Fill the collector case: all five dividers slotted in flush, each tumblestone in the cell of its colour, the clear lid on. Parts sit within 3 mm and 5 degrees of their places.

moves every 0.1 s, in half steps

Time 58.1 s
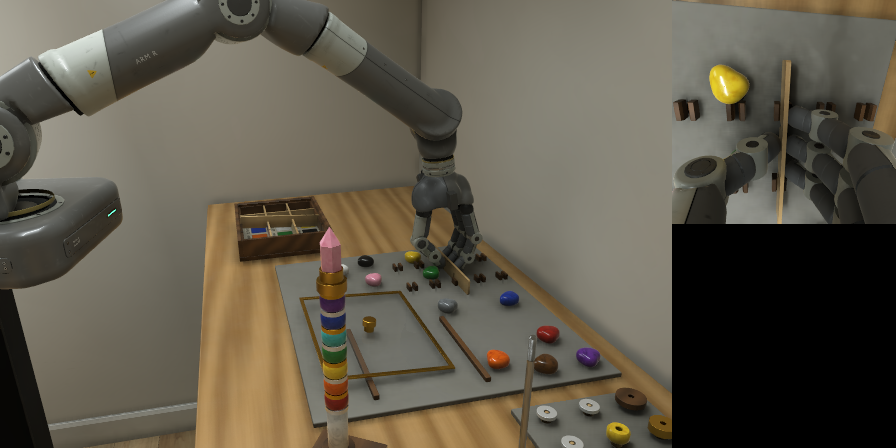C520 R547610507511599502598489519002t500485676i530511678m500510679r470511678e457493479

Rt500502499i500499499m500498499r500499499
Rt500509496i500496498m500495497r500496498
Rt500518491i500492496m500490495r500492496
Rt500523488i500488495m500487494r500489495
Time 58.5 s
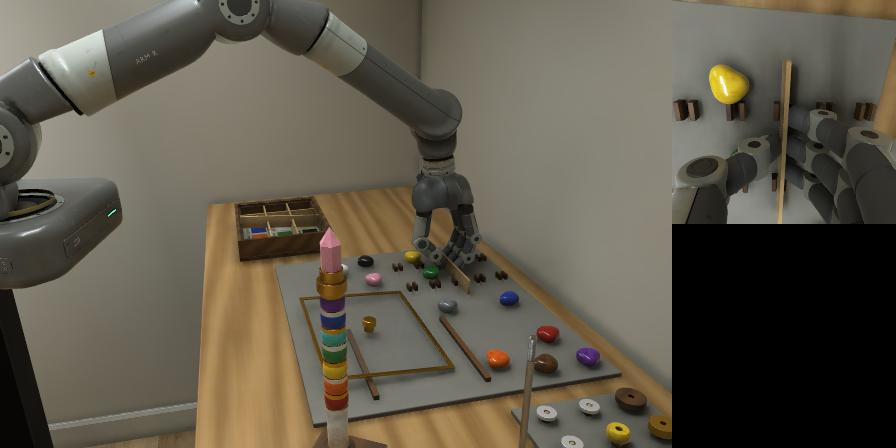C520 R547610507511599502598489519000t500487676i530509678m500509678r470510678e457493479

hold
R500488500i500488495
R500466500r500489496
R489446505500494500500
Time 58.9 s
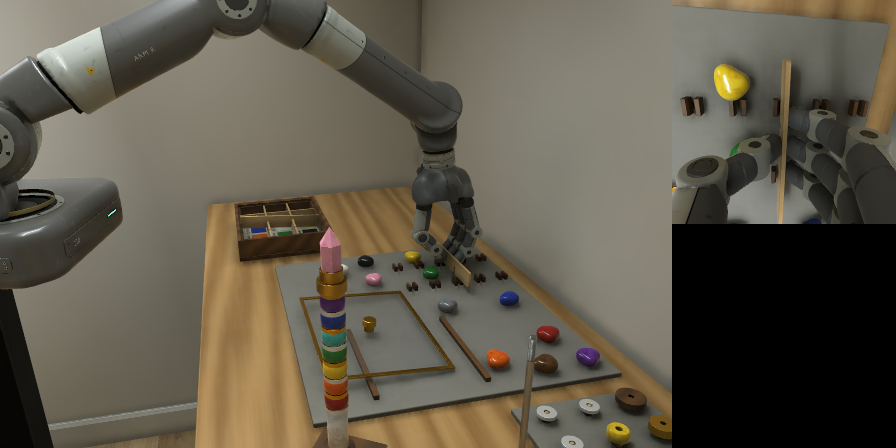C520 R547606507511599502597488520000t500488675i530509678m500509678r470510678e456491479

R470436516500484500500
R450446526500474500500
R436466533500468500500
R429484536499464502500
